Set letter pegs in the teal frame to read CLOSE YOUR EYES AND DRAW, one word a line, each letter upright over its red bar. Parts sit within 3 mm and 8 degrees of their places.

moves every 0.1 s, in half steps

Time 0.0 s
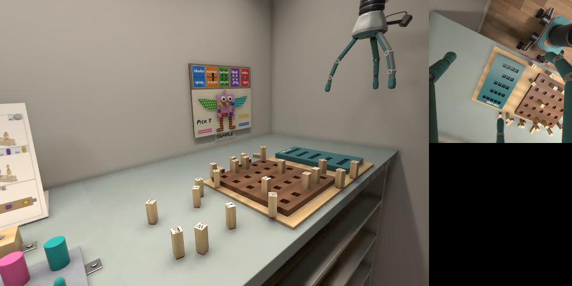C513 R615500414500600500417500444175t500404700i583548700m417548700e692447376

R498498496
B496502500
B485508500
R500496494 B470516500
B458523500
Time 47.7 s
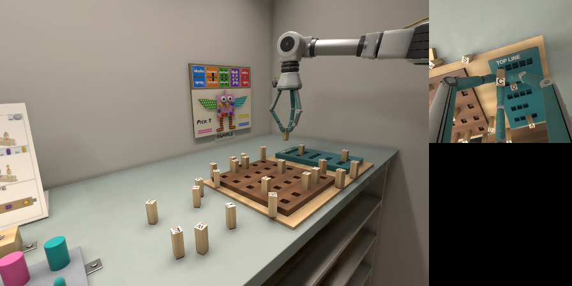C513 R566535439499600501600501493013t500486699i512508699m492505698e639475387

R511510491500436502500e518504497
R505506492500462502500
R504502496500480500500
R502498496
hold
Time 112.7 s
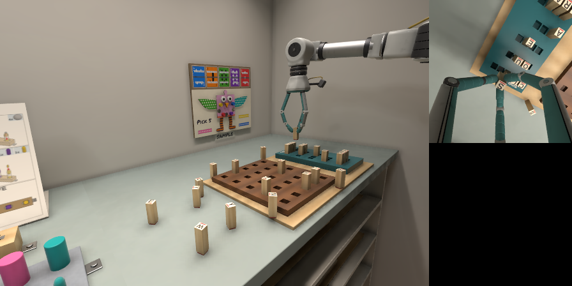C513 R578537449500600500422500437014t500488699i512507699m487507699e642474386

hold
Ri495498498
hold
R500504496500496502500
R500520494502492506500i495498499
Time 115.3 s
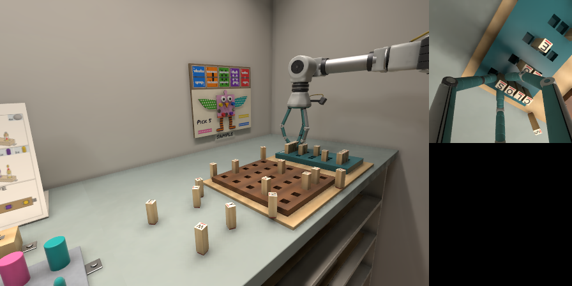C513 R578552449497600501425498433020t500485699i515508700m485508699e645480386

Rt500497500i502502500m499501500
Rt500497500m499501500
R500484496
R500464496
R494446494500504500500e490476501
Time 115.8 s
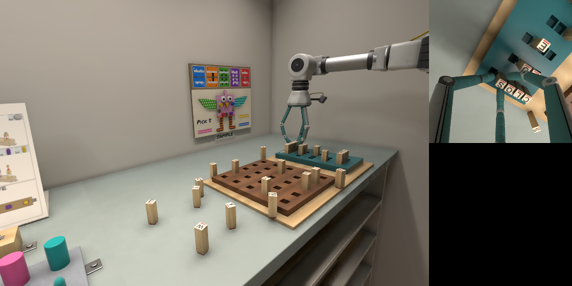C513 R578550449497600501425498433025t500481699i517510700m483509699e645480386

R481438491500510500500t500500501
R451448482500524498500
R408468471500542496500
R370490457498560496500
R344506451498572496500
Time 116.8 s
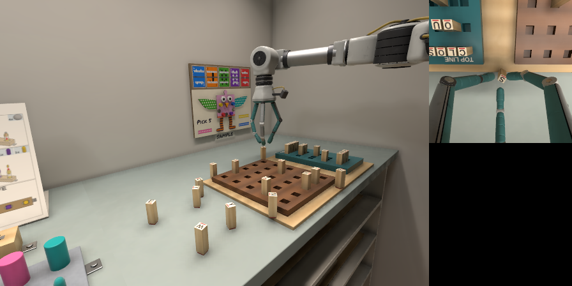C513 R544545439501600500401501484025t500481700i517510700m483509699e618476388

hold
hold
hold
R500518498
R500540498
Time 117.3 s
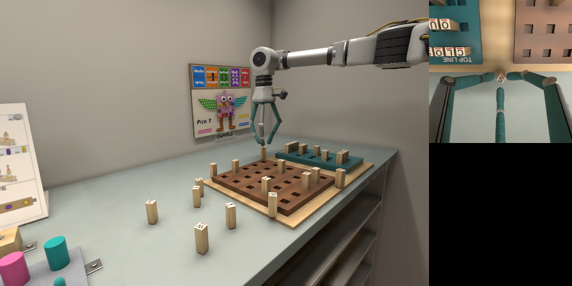C513 R543546439500600500401500485025t500481700i517510700m483509699e618476388

R500548498
R500542498t500504500i497498500m502499500
Rt500506500i495497500m504498500
Rm504498500
Ri496498500m504498500
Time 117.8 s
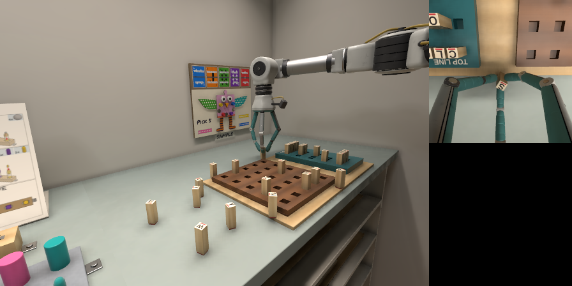C513 R543553439500600500401500485017t500487700i513507700m486508700e618479389

Rt500504498i495498498m504498498
Rt500501500i498499500m503499500
R500494496i498499499m503499500
R500476496t500502500i495498499m505498499
R506452496500498500500t500504499i493497498m506498498
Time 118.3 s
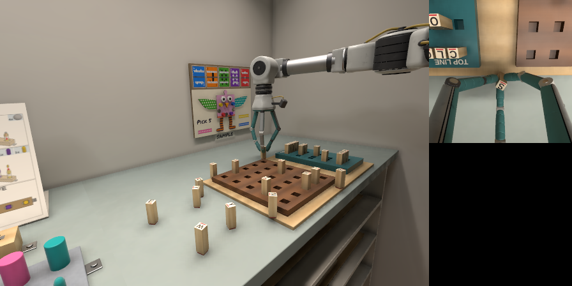C513 R544552439500600500401500485014t500489700i513506700m487507700e618479389

R529418492500492500500t500503499i495498498m504498498
R561396487500482500500t500501499m503499498
R601404482500470500500i497499499m502500499
R629430478500460500500
R647464477500456500500t500502500i495498499m505498499e641492481
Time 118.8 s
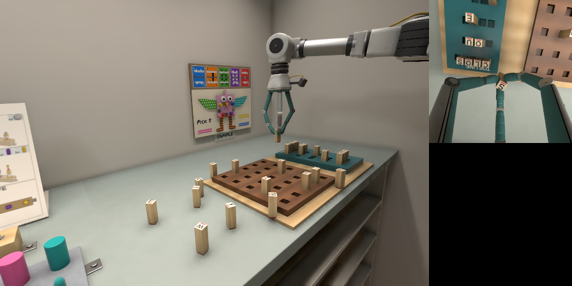C513 R560535437500600500405500469014t500489699i513506700m486507699e631472388

R651486475500454500500t500502499i494498498m506498498e644502473
R651500475500454500500e636506468
R645510475498454498500e626518463
R621512479498462498500i494498498e602516464
R591514481498472498500t500502500
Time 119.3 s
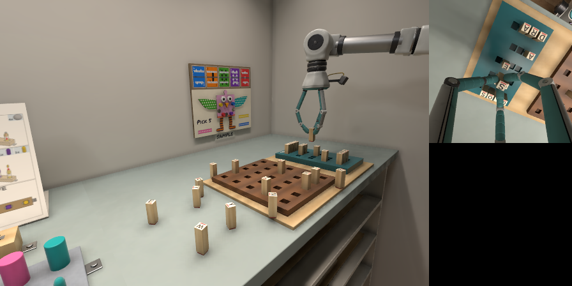C513 R588537432500600500419500442013t500489698i512506700m487507699e659474381

R551508488500482498500m505498499
hold
hold
hold
Rm506498498
hold
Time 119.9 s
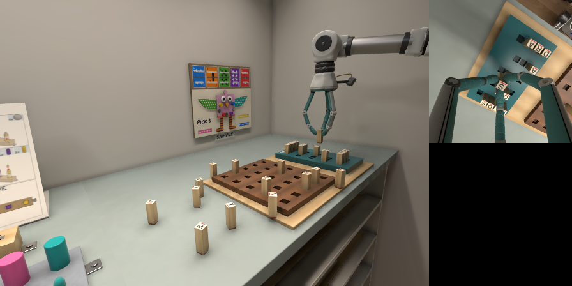C513 R593537431500600500422500437013t500489699i512506700m487507699e664475379

R502504496498502502500
R502518496498500506500
R504534496497500508500
R502542498
R502542498
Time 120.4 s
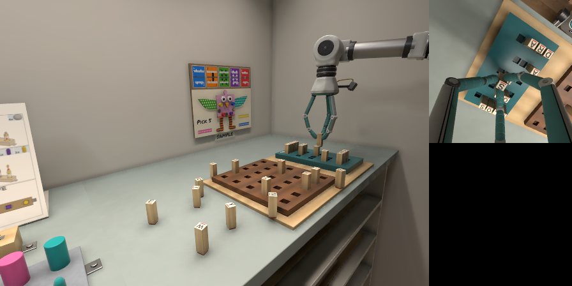C513 R593542431497600499422497437013t500489699i512506700m487507699e666477378

R500536498
R500530496
R500522496
R500520496
R500522496
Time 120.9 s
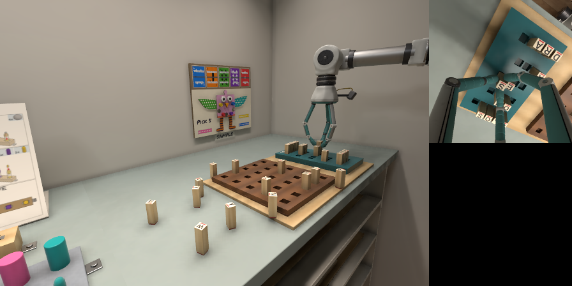C513 R593548431497600498422496437013t500489699i512506700m487507699e667479378

R500522496
R500514498
hold
hold
hold
Rt500501500i496499499m503499499
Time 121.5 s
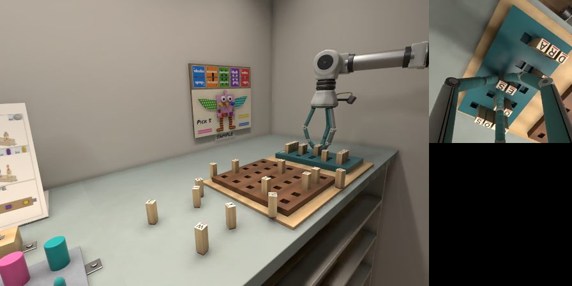C513 R593552431497600498422496437013t500489699i512506700m487507699e667480378

R498500496t500499500i500500501m500500501
Ri501501500m499501500
Rt500498500i501501500m499501500
R500498498t500497500i502501499m498501499
Rt500497500i503501500m498501500
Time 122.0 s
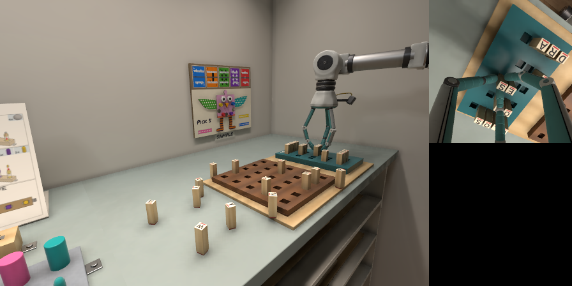C513 R593552431497600498422496437017t500487699i514507700m485508699e667480378

Rt500495500i503502500m497502500
Ri502502500m499502500
R500490496t500497500
R500472496t500498500
R498452494
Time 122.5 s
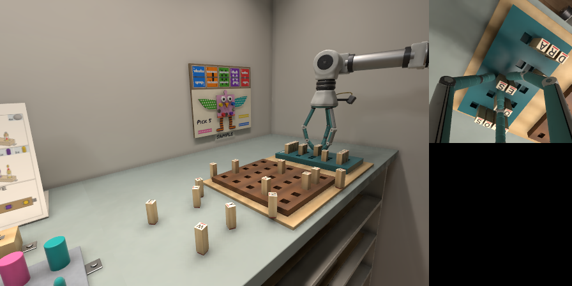C513 R593552431497600498422496437025t500482699i517509700m483510699e667480378

R489440487502496500500
R474442472502490500500
R446460444500478500500
R420478416500468500500
R398492395500460498500e457492519
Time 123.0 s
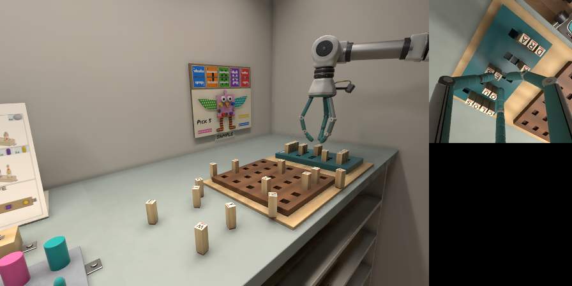C513 R586542425496600499429497430026t500480699i517509700m483510699e665477379

R387496384500456498500e447490522
R383496380500456498500e436488525
R385498376500454498500e428490525
R385498378500454500500e418494526
R385498378500454500500e412494525
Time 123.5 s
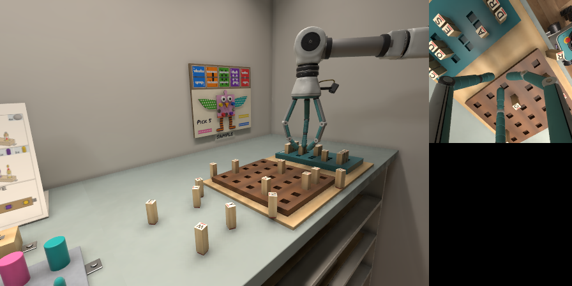C513 R563542401499600499454498411026t500480699i517509700m483510699e651475384

R383498378500454500500e401490521
R383498378500454500500e391490518
R385498376500454500500
R385500378500454500500
R385498380502454500500
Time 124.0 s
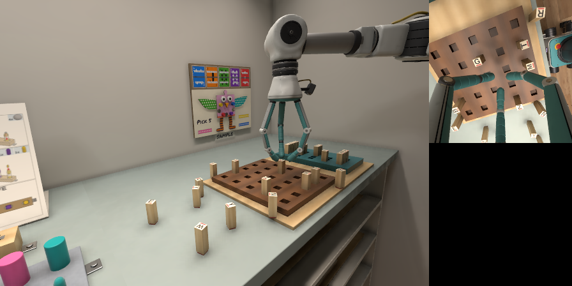C513 R542542380500600499481499402026t500480699i517509700m483510699e628472388

R385498378502454500500
R385498378502454500500
R385502378500454500500
R385508380500454502500e365496470
R393512386500456502500e371502463
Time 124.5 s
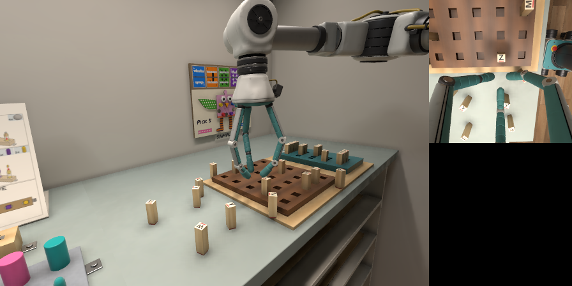C513 R516543354501600500517500401026t500480699i517509700m483510699e599472385

R413514406500464502500e395506466
R437510432500474502500e428508473
R465506462
hold
hold
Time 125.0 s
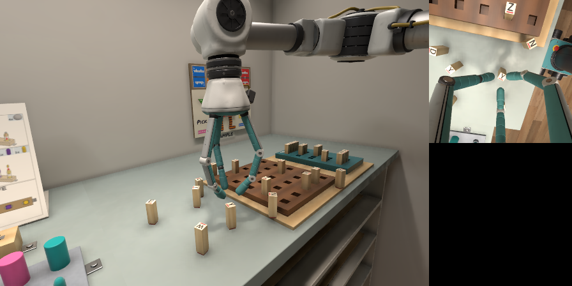C513 R504545341500600500534500406026t500480699i517509700m483510699e584472380

R502500496
hold
R500500496
R500520496
R500550498
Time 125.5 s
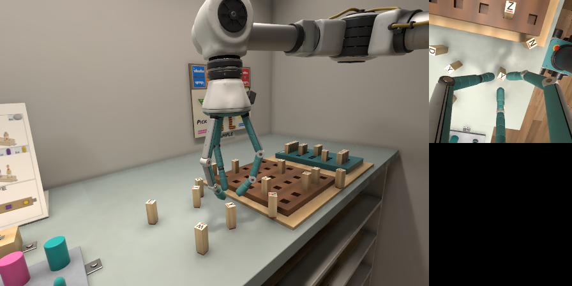C513 R504546341500600500534500406026t500480699i517509700m483510699e584472380

R500564496
R500556498i499500500
R500532496t500504500i495498500m504498500
hold
R500502498t500504500i495497500m504498500
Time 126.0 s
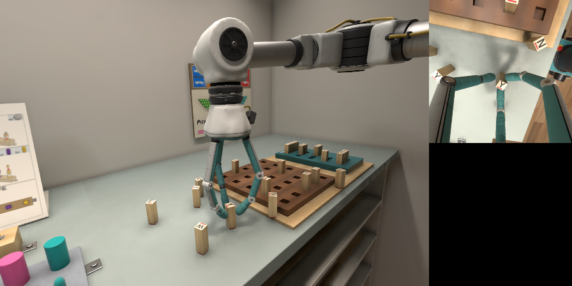C513 R504555341500600500534500406019t500484699i513508700m486508699e583477380

Rt500500501i499499500m501499500
Rt500503499i494497498m505497498
hold
R500482498t500504499i493497498m506497498
R500462498
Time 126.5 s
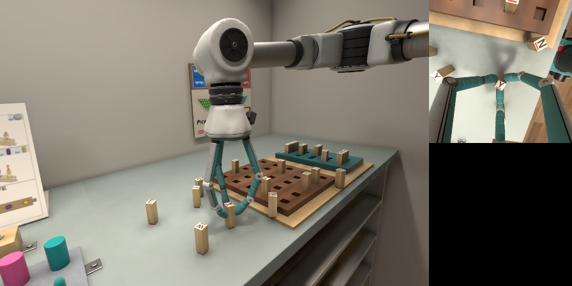C513 R504555341500600500534500406015t500487699i512506699m486507699e583477380

R504426504502496500500
R513398511502490500500t500502499
R539394537500474500500
R567408567500456500500
R593440595500438498500m507498499
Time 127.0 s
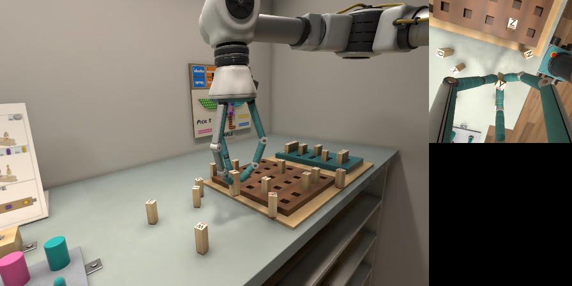C513 R508538346499600500544500410014t500487698i512506699m486507699e590469382

R608468610500426498500
R613488616500422498500
R615496618500420498500m506498498
R615498618500420498500
R615498618502420500500e639514506
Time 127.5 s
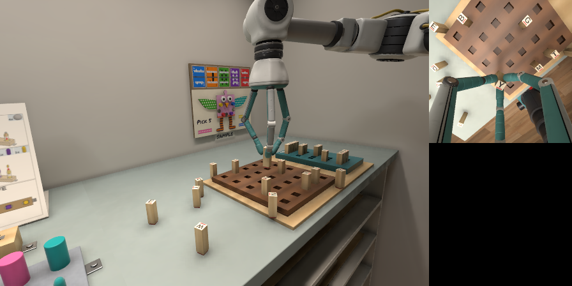C513 R531534369500600500583500445014t500487698i512506700m487506700e618472388

R615498618502420500500
R615496618502420500500
R615496618502418498500
R615498618500418498500
R615498618500418498500
